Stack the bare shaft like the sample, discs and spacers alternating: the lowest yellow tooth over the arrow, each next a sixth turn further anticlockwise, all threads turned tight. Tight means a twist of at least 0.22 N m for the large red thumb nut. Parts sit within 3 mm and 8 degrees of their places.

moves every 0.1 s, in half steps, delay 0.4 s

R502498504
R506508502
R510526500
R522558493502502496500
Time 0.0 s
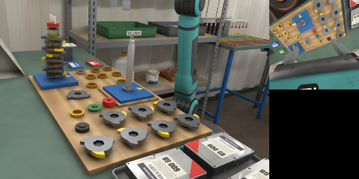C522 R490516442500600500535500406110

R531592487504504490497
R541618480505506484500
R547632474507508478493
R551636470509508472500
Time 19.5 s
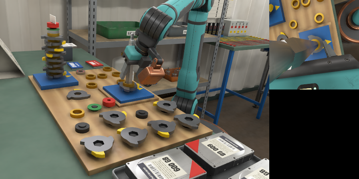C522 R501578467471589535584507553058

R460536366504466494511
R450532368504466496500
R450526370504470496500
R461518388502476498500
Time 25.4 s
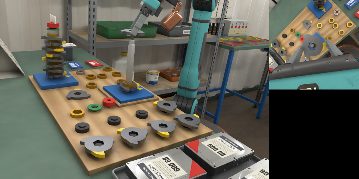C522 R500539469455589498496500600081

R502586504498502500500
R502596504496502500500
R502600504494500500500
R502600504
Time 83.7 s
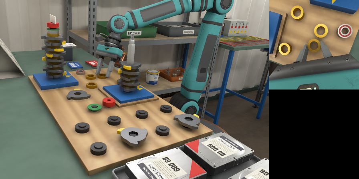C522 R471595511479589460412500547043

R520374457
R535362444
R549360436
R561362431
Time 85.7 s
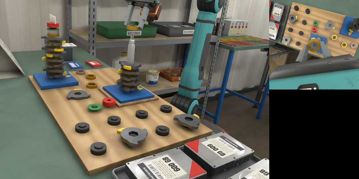C522 R501533468479589460412500547043

R500538498
R500562498
R500570500
R502566502
R502558504
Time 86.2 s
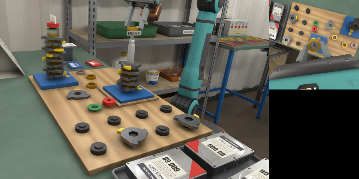C522 R501534468479589460412500547043

R502562504
R502570502
R502576502
R502570502
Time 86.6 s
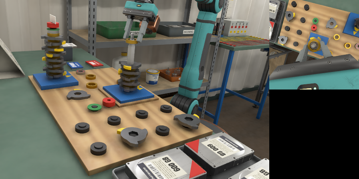C522 R501545467479589460412500547043

R502554502
R502536502
R500518502
hold
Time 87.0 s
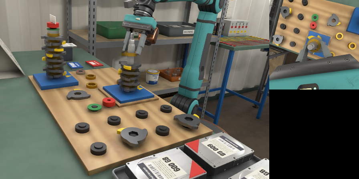C522 R501557468479589460412500547043

hold
hold
R502496502498500500515
R502490502
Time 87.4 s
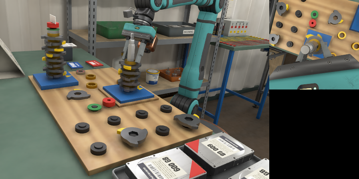C522 R501563468479589460412500547043

R502474502
R500456498
R495440486500496500500
R491430468500490500500
R489412442500478502500
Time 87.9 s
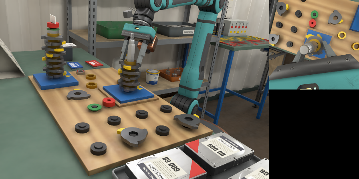C522 R501563468479589460412500547058

R500400420500464500500
R532406408500450500500
R566426409500440500509
R600466417498432500500
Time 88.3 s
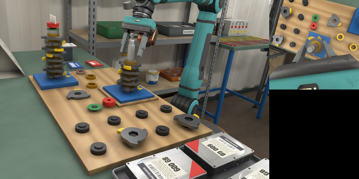C522 R500555466480589459411500545058

R619502428498426500508
R627538436498422500500
R623560440498420500509
R617578443500418498500
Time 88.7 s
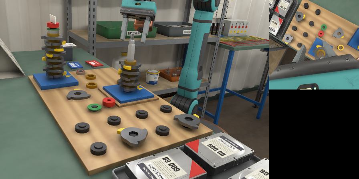C522 R503541452490589457403500523067

R610592443500420498508
R601602441500422498500
R591610440500428498500
R581618438500434498500
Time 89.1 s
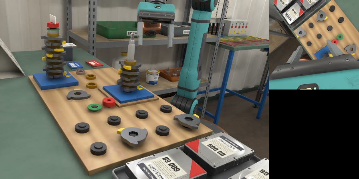C522 R521544441508589456402499481084

R573624441500442498500
R558614449498458498500
R544598460498474500503
R527570475
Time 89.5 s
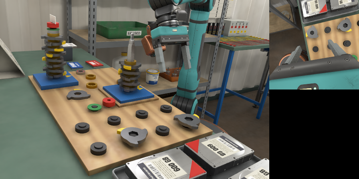C522 R538560430526589464419500442092

R517544487500496500500
R508524496
R504510500
R502504500
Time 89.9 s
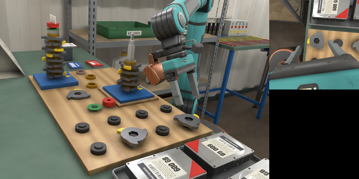C522 R548579421535589472437500422095

R502500502
hold
hold
hold
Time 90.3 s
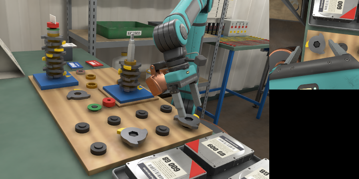C522 R550585419536589473439500421095

R500510500
R500522498
R500532498
R500532502
R500524504
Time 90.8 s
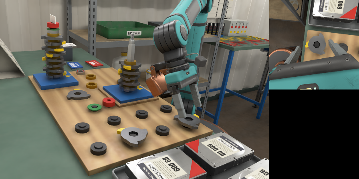C522 R550585419536589473439500421095

R500516502
R502508502
R502504502500500500471
hold
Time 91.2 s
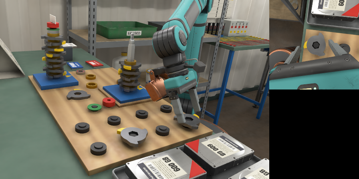C522 R550590418536589473439500421095

hold
hold
R500494502
R500476502
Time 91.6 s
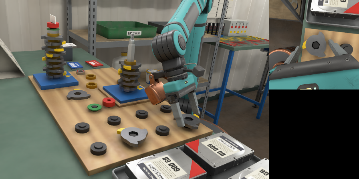C522 R550592418536589473439500421094

R500452504500502500500
R495418512498510500500
R485390523498520500500
R470372541498536500500
R456366554500548500500
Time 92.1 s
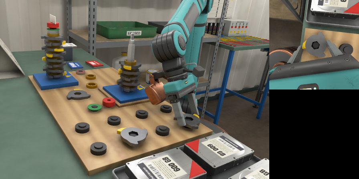C522 R549592418536589473439500421081

R445368567500560500500
R439372573500568500500
R435380577500574500500
R432386579498578500500
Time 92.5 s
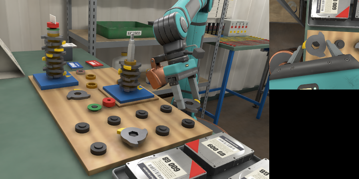C522 R547578421533589469432500427081

R426392581498580500500
R422396586500580502500
R416404590500578502500
R410412592500576502500
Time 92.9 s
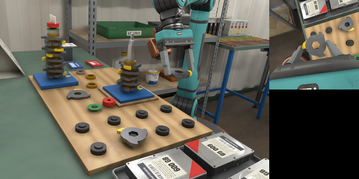C522 R538557432520589460410501456081

R402426597500572500500
R398444597500566500500
R406472588500552500500
R421496572500540502500
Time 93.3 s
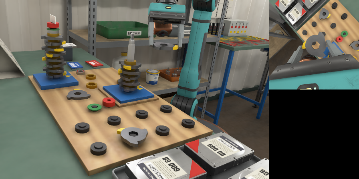C522 R526541445501589455400500499081

R446512549500524502500
R469514529500514502500
R485510517
R494506508500504500500
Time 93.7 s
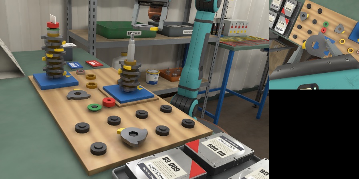C522 R510531461485589458407501536081

hold
hold
hold
R502496504500500502500
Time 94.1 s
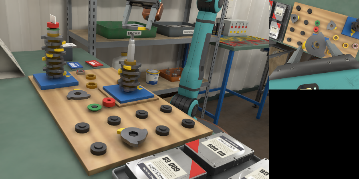C522 R503533467480589460411500546081

hold
hold
hold
hold
R500514500
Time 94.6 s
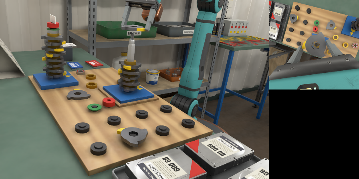C522 R502534467479589460412500547081

R498534500
R498556500
R500568500500502500500
R502564502
R502556502
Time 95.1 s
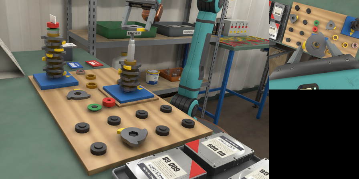C522 R502534467479589460412500547081

R502554502
R502558502
R502562504
R502558504
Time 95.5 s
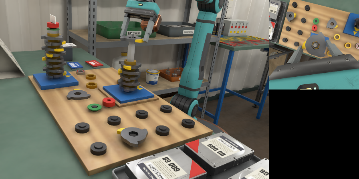C522 R502545467479589460412500547081

R502546504
R502530502
R502514502
hold
